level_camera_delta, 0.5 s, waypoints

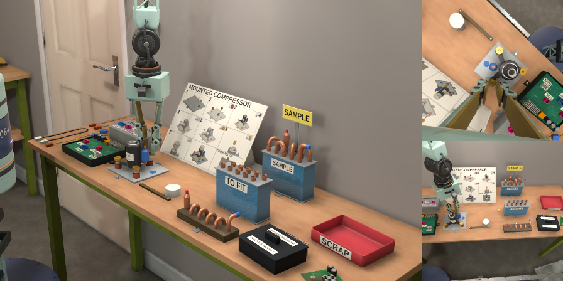R -198 681 1751, -1 100 0, -96 -1 26, 21. Base. Camera 1458, 0 35 94, 100 0 0

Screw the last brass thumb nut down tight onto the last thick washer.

R498506500500500500498 B500500500
